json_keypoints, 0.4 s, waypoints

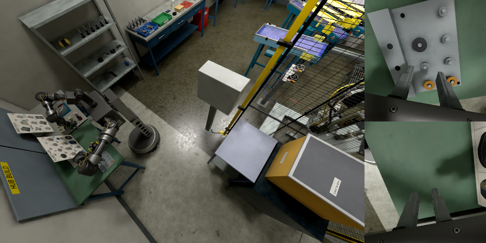R 435 -269 976, 0 0 -100, 100 6 0, 24. L 433 270 930, 0 0 -100, -93 36 0, 40. Base. Camera -130 1108 2245, -25 -35 -90, -69 71 -9
{"right": {"points": [435.3, -269.5, 1096.1, 413.6, -270.8, 976.1, 457.3, -268.0, 976.1]}, "left": {"points": [432.4, 270.6, 1049.9, 404.7, 281.0, 929.8, 460.8, 259.3, 930.0]}, "base": [0.0, 0.0, 0.000]}

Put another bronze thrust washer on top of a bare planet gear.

{"right": {"points": [435.4, -269.6, 1096.1, 413.6, -270.9, 976.0, 457.4, -268.2, 976.1]}, "left": {"points": [431.0, 326.6, 1030.0, 403.6, 339.5, 910.0, 457.7, 313.0, 910.0]}}
